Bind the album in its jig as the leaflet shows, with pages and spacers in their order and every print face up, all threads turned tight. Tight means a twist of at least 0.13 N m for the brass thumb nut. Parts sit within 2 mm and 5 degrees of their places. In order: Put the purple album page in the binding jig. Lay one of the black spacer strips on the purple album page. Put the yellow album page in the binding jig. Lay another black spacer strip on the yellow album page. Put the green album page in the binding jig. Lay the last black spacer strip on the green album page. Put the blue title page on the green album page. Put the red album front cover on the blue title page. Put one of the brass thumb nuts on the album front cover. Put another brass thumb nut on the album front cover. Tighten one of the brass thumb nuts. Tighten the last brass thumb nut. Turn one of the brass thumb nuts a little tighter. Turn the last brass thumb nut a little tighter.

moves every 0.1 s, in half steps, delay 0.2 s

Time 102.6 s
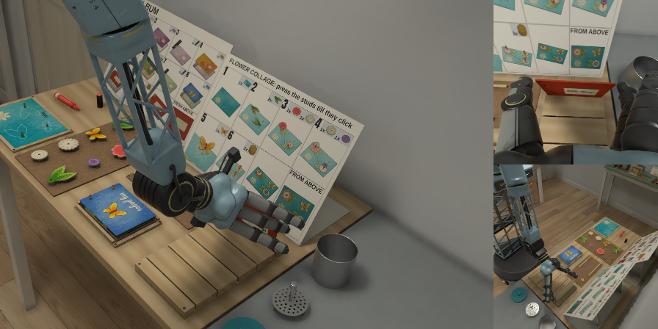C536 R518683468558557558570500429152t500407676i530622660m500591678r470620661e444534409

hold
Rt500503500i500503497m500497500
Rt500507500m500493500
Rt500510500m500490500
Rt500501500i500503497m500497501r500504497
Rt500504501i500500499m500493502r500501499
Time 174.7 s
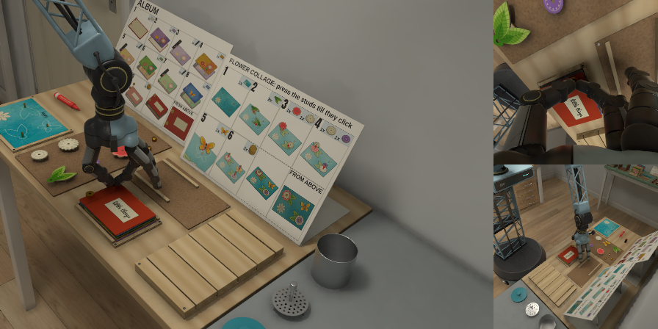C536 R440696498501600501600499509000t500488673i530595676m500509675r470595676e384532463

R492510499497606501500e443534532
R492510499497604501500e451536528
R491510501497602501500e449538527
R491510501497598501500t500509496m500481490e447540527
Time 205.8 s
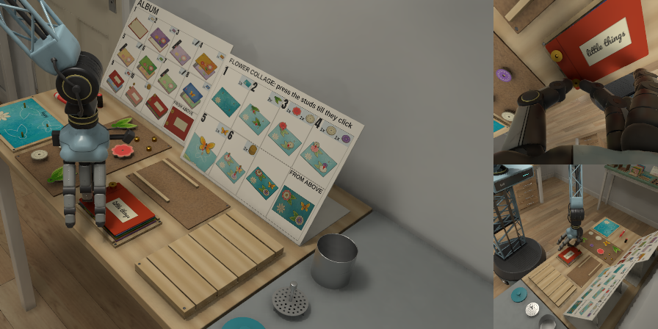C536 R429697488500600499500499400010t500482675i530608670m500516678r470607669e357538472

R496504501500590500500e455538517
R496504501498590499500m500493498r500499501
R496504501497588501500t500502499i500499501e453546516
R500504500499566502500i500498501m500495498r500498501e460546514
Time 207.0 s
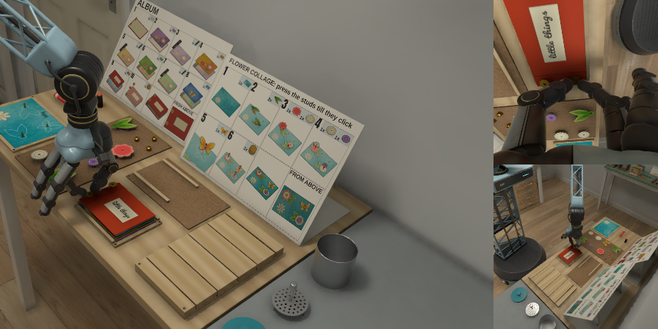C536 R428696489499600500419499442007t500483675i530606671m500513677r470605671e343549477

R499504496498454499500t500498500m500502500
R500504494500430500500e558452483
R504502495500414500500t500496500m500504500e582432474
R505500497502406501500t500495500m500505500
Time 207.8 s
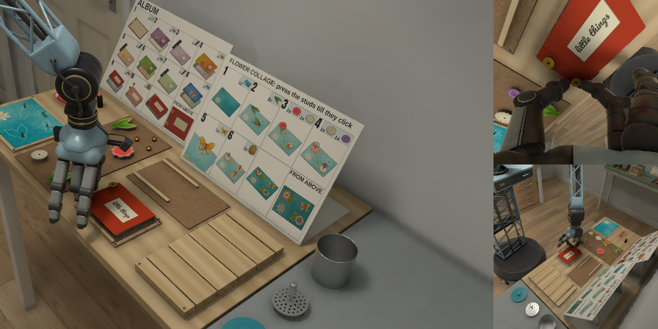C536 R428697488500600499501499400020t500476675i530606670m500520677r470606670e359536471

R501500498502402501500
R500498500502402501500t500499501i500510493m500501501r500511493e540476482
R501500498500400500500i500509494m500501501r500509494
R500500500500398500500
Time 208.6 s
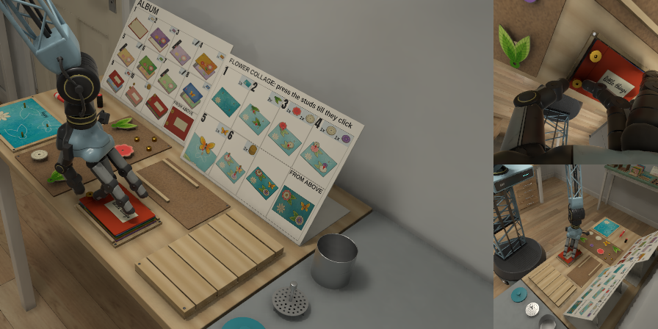C536 R428697488501600500599499487023t500476676i530619661m500522678r470620661e377527463

R502498501502384501500i500503498m500501500r500502498
R500498500502382501500i500503498r500502498
R501500498500380500500r500502498
R500502500500380500500t500499500
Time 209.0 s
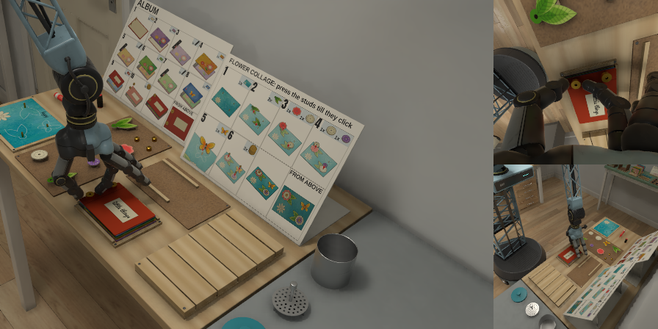C536 R428697488501600501578499563024t500475676i530624657m500523678r470623658e389523456

R500502500500380500500r500501499
R500502500501380503500
R500500500501380503500
R500500500502406501500
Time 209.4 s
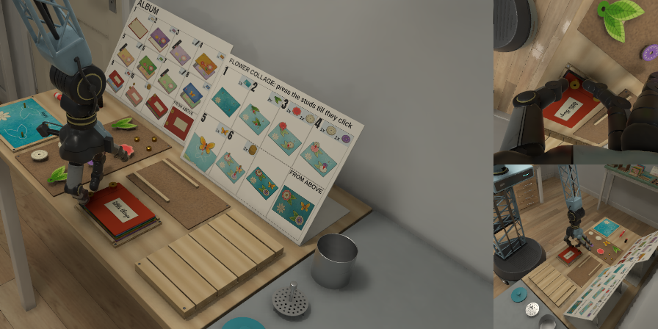C536 R428697488500600501503499600025t500475676i530624657m500523678r470624657e399522450

R501500498500452500500
R498500499500488500500
R500500500
hold
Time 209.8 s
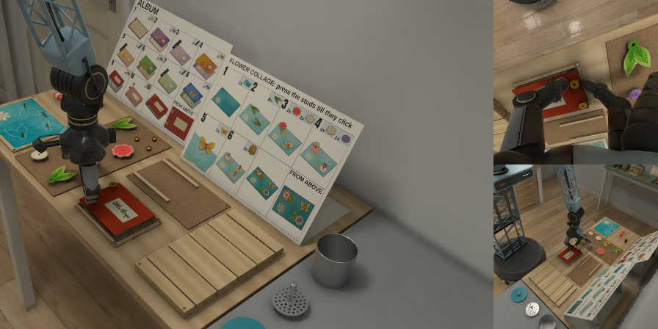C536 R428697488499600501461499592025t500475676i530624657m500523678r470624657e405522446

hold
hold
Rt500501500m500499500
Rt500505500m500495500
Rt500508500m500492500
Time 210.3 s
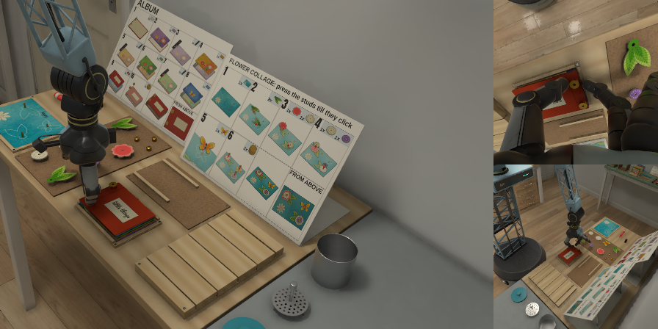C536 R428697488499600501461498592025t500475676i530624657m500523678r470624657e405522446

Rt500502499m500497499
Rt500508497i500498502m500488495r500496504
Rt500515493i500494505m500478489r500493506
Rt500521491i500491508m500471485r500493506
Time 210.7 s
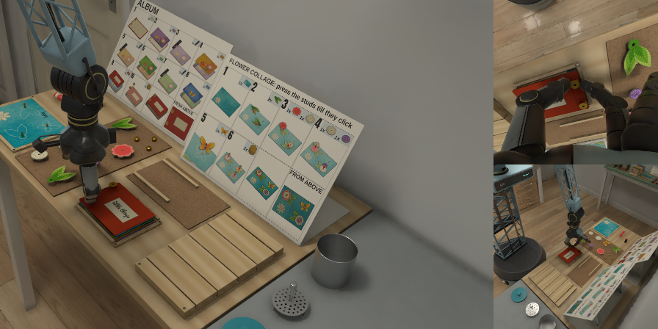C536 R428697488499600501462498592015t500479676i530624657m500517677r470624657e405522446

Rt500517493i500491507m500479490r500492506
R500502500500504500500t500511496i500492506m500485494r500492506
R501504496500528500500i500493505m500486494r500492506e484502511
R504506495500558500500t500508497i500493505m500484493r500492505
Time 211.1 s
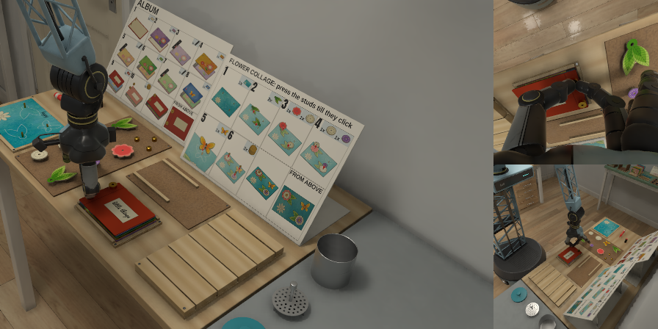C536 R428697488499600501462498593000t500488672i530614666m500509674r470615665e405522446

R504506493498586499500i500494504m500483492r500493505
R502506494498604499500t500509496m500482491r500494504
R502506494498612499500t500510496m500481491r500494503
R500506494498614499500i500497501m500480490r500497501
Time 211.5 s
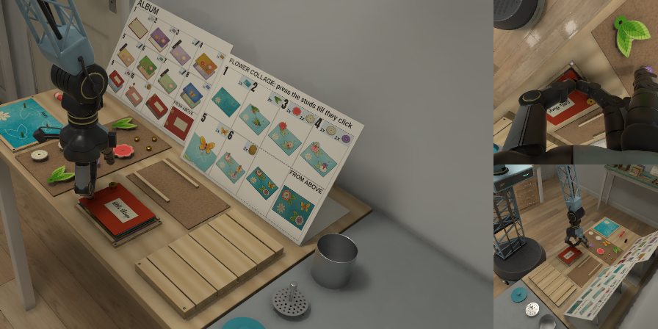C536 R428696488500600502514498599000t500488672i530607670m500509674r470607671e398522450

R500508494498612499500t500511495i500497502m500479489r500498501
R498508493498612499500i500496502m500478488r500495502
R498508493498612499500t500512494i500495503m500477488r500494503
R496508492497612501500i500496502
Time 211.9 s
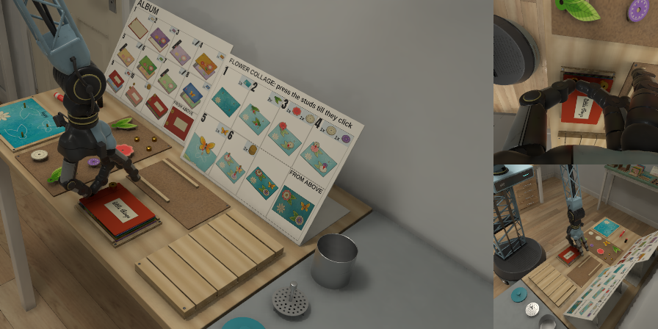C536 R429696488501600501580498560000t500489672i530604672m500509674r470602673e389523456

R496510494497612501500i500496502r500496502e439526539
R496510494497612501500
R493510496498610499500
R493510496497608501500i500498501
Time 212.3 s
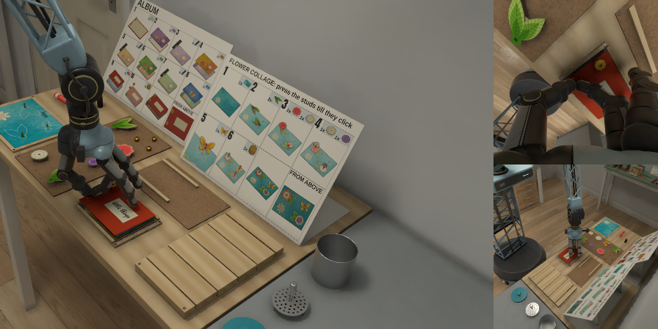C536 R430696488501600501599499485000t500489672i530599675m500509674r470596676e378526462

R492510497497606501500
R492510497497604501500
R492510499497602501500e442538529
R494510500497600501500
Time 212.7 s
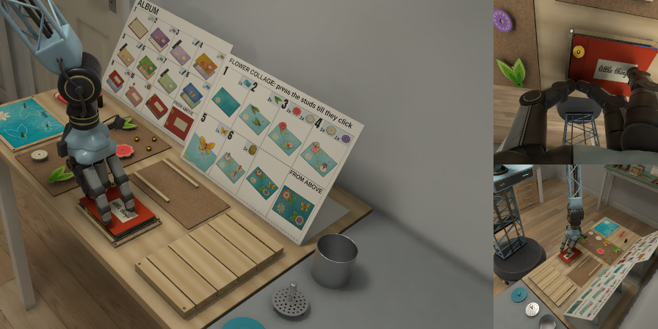C536 R430696487501600500563499422000t500489672i530598675m500509674r470595676e368531467

R493510502497580501500
R493508502497544501500
hold
R496510501500502500500
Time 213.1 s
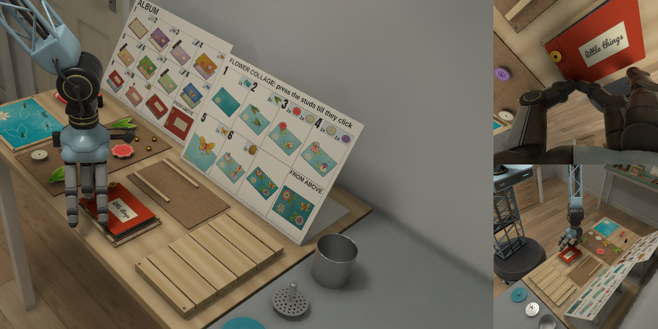C536 R429696487500600499514499401000t500489672i530598675m500509674r470595676e360536471

hold
hold
R495508503499496502500i500499500m500478488
R495508503499490502500t500506497i500505497m500484493r500506497
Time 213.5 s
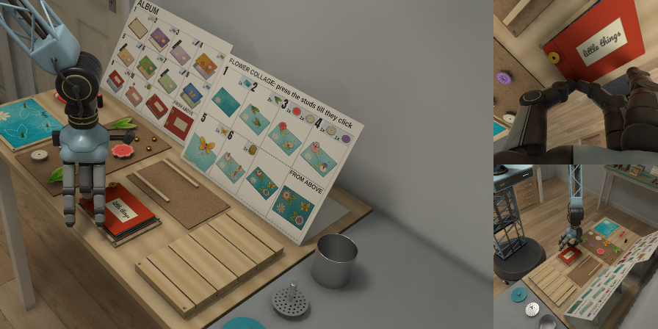C536 R429696487501600499514499401000t500489672i530598675m500509674r470595676e360535471

R495508503499476502500t500496501i500516491m500499500r500517491
R496508501500458500500t500487503i500522486m500512503r500521487
R496506501500432500500t500486504i500520486m500515504r500519488
R497506501502412501500t500483505i500514489m500517505r500514490e537482485
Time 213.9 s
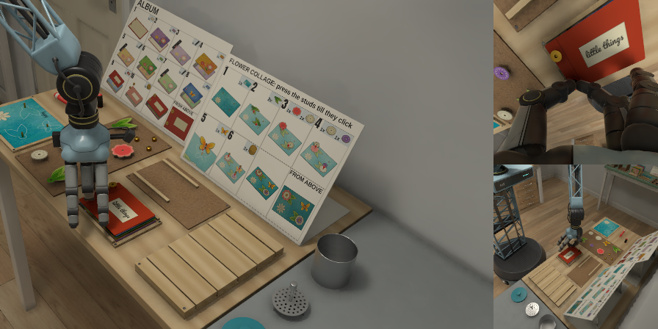C536 R429696487501600499529499404000t500488672i530611668m500510674r470609669e362534470

R497506501499400502500t500483505m500508502r500510492
R500500500500398500500t500492502m500501500
R502496501502398501500t500499500
R503496499502396501500t500503500
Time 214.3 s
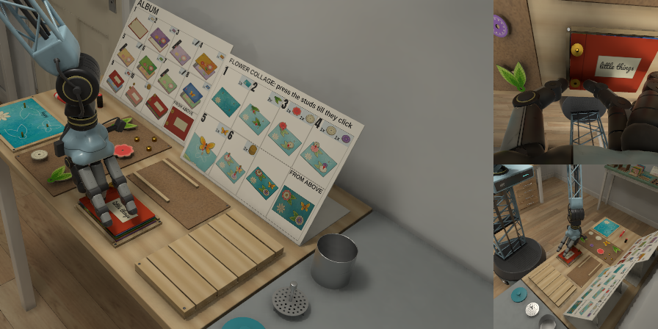C536 R429697487501600499582498442030t500471677i530624657m500524678r470623659e369530467

R503498499500394500500t500504499r500502498
R499498502500390500500
R497500501499386502500
R500500500501382503500r500503497
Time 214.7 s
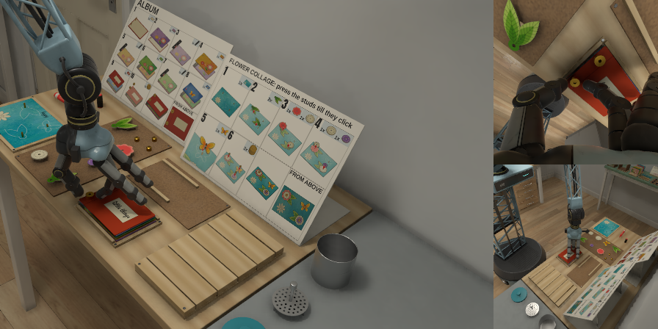C536 R429697487502600500600498504026t500474676i530624657m500523678r470623659e378526462

R502500501502380501500
R501500498502378501500
R500502500500378500500
R501502498500378500500
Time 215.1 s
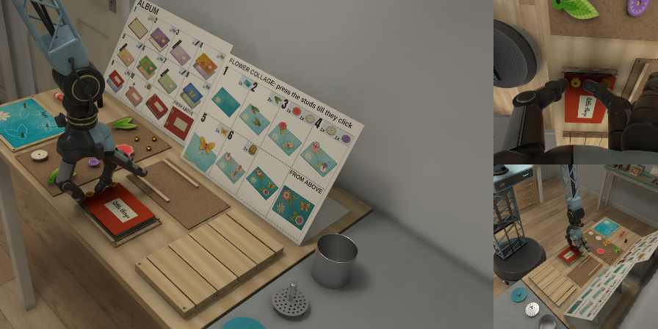C536 R429697488501600501563498577026t500475676i530624657m500523678r470623659e390523455

R500500500499380502500
R500500500501412503500e535498478
R500500500502460501500
R500500500500492500500
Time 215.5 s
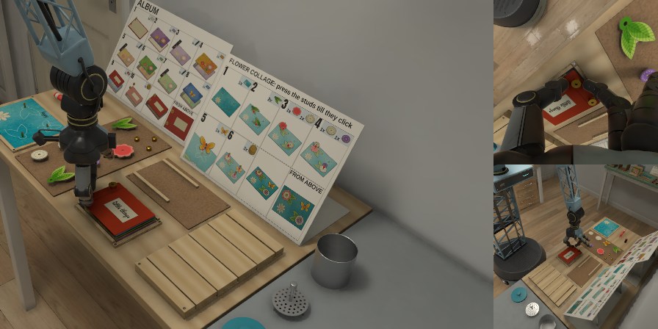C536 R429697488500600501478499598026t500475676i530624657m500523678r470623659e402522448

hold
hold
hold
R498500499
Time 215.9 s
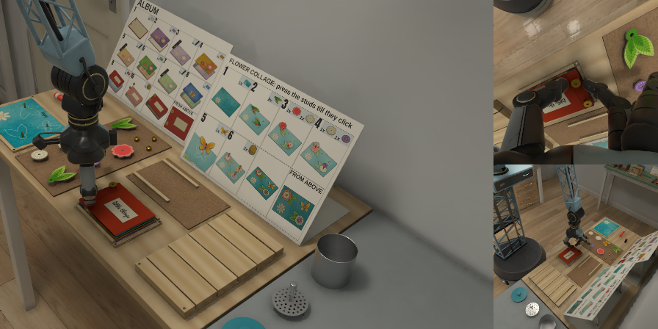C536 R429697488500600501475499597026t500475676i530624657m500523678r470623659e401522448

hold
hold
R498502499t500502500m500498500r500502498
R497502501t500505500m500495500
hold
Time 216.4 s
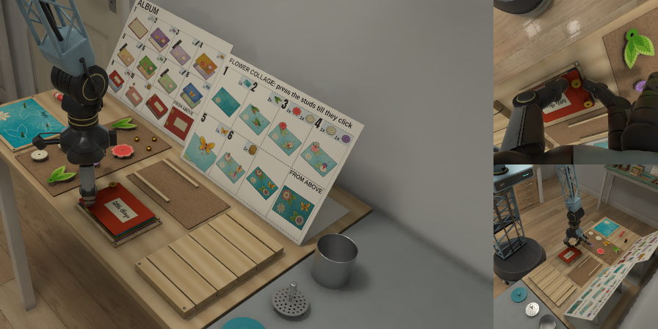C536 R428697488500600501475499597025t500475676i530624657m500523678r470623659e401522448

Rt500505500m500495500
R498502499t500505500m500495500
R498504499500502500500t500504500m500495500
R500504500500516500500t500504498m500493497
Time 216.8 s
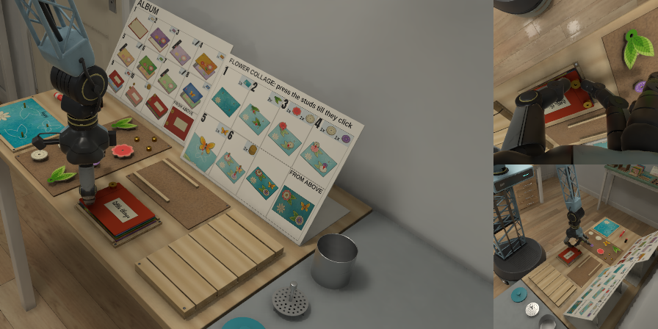C536 R428697488500600501475499597016t500479676i530624657m500518678r470622660e401522449

R500506500500532500500t500515493i500497503m500476488r500499500
R498506499500550500500t500525487i500493506m500461477r500496503
R498506499500564500500t500528486i500491507m500458475r500493506
R500504500500572500500i500492506r500494504
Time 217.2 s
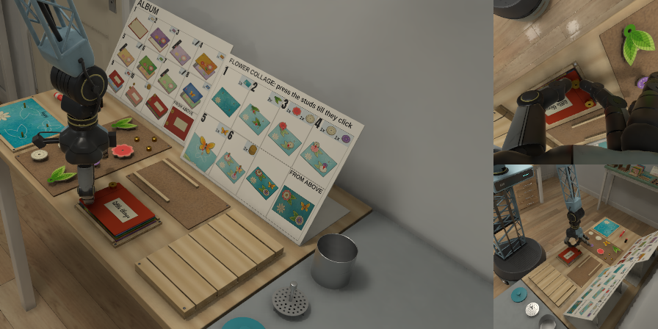C536 R428698488500600501485499599011t500481675i530624657m500516677r470621661e400522449

R499508497500572500500t500523489i500492506m500465481r500496503
R497512495500572500500i500492505r500497502
R497512495500572500500i500492505m500467480r500494504
R497512495497574501500t500518490i500492505m500466479r500497502
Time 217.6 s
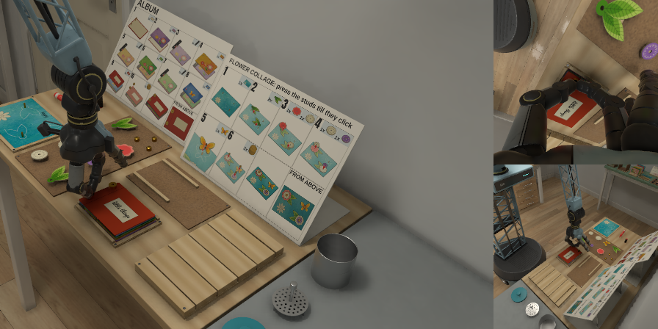C536 R428697488501600501531498595000t500489672i530614665m500509675r470612668e395522452

R497512495497574501500i500492505r500496502
R496512494497574501500i500492505r500497502
R496512494500568500500
R496512494500546500500t500519490i500496502r500496502
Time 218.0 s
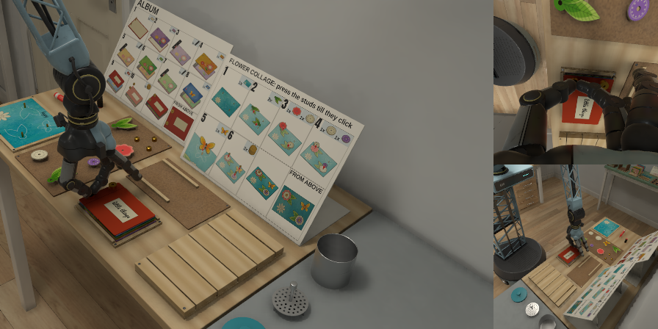C536 R429697488501600501577498564000t500489672i530603672m500510675r470607671e388523457

Rr500498501
hold
R495512496497502501500i500498500r500498501
hold
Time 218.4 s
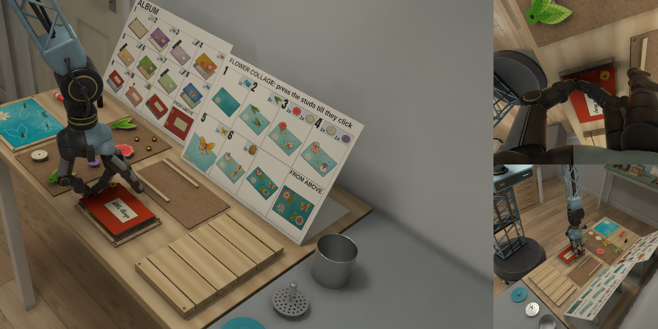C536 R429697488502600502591498542000t500489672i530598675m500510675r470603673e385524458

Ri500498501
Ri500498501r500498501
R493508496t500516492i500501500m500470482r500501499
R493500496t500504498i500513493m500486493r500510493
R493492496t500491503i500521488m500506501r500516490
